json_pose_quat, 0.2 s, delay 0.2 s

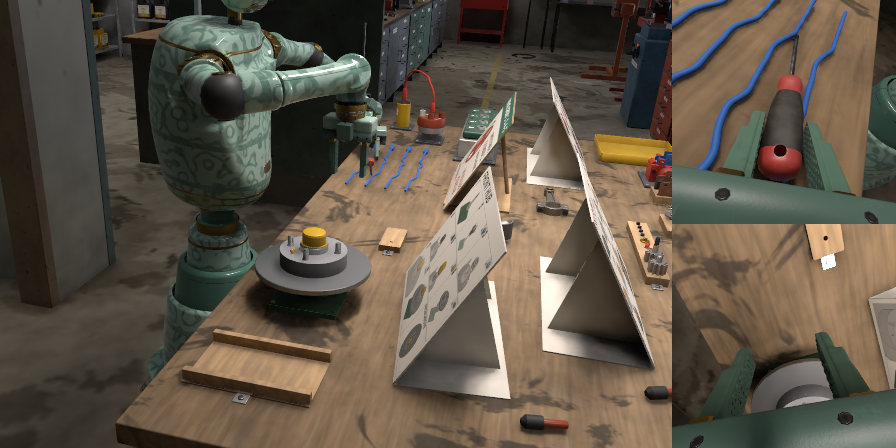R 428 -325 211, 1 0 -100, 99 -16 1, 56. L 390 421 18, 14 -85 -51, -98 -17 1, 35. Base. Camera 636 -1743 684, -15 91 -39, 98 18 4
{"right": {"position": [0.428, -0.325, 0.211], "rotation": [0.005, 0.763, 0.647, 0.002], "gripper": 0.056}, "left": {"position": [0.390, 0.421, 0.018], "rotation": [0.324, 0.666, -0.556, 0.378], "gripper": 0.035}, "base": [0.000, 0.000, 0.000]}

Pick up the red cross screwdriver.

{"right": {"gripper": 0.055}, "left": {"position": [0.390, 0.418, 0.037], "rotation": [0.297, 0.684, -0.570, 0.344], "gripper": 0.029}}
